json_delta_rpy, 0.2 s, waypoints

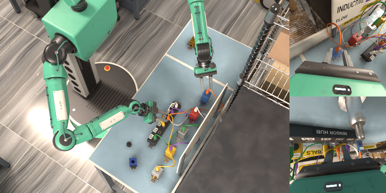R 622 -116 64, 70 40 -59, -50 86 -1, 29. L 733 132 113, 49 -51 -71, -72 -70 1, 34. Base. Camera 953 -734 1759, -26 35 -90, 84 55 -3

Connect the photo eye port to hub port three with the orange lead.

{"right": {"position": {"x": -25.2, "y": -15.3, "z": 20.0}, "rotation": {"roll": 0.4, "pitch": -0.2, "yaw": -0.5}, "grip": 0.47}, "left": {"position": {"x": -18.5, "y": 17.3, "z": 24.8}, "rotation": {"roll": 0.1, "pitch": -0.6, "yaw": 0.0}, "grip": 0.47}, "base": {"forward": 0.0, "left": -0.1, "turn_left": 0.0}}
